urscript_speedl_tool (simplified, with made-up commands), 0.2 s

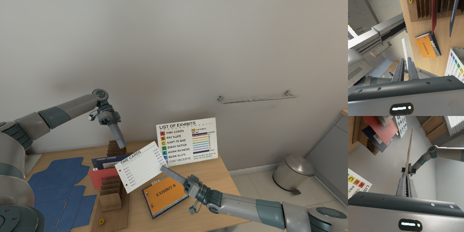R -47 566 367, -86 -28 42, -7 -77 -64, 3. L -241 497 445, 48 64 -59, 2 67 74, 12. Base. Camera 852, 0 59 81, 100 0 0

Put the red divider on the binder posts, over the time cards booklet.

right: speedl(in_tool([0.017, -0.115, -0.129, 0.40, 0.02, 0.57]), a=5)
right: rq_move(255)
left: speedl(in_tool([0.139, 0.057, 0.022, -0.57, 0.41, -0.02]), a=5)
left: rq_move(231)
set_base([0.000, 0.000, 0.00])
